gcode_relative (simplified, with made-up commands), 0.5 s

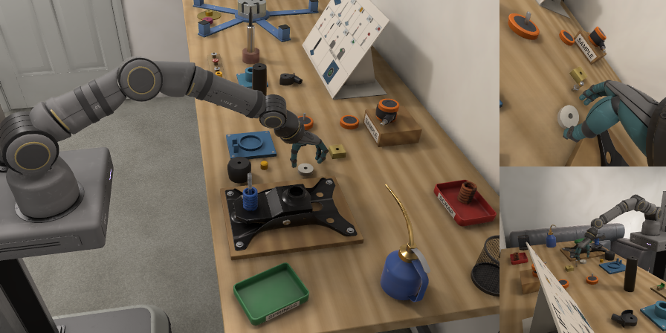R 690 110 38, 0 0 -100, 98 17 0, 58, tips 12 4 105, 20 75 106, 5 75 106. Base. Camera 396 -820 817, 11 76 -64, 99 -15 -1

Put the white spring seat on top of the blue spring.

G91 G1 X0.9 Y0.3 Z-23.9 A0.0 B0.0 C0.0 S50.6
M100 (thumb) 1.0 3.2 0.0
M100 (index) 0.0 -4.2 0.0
M100 (middle) 0.0 -5.2 0.0
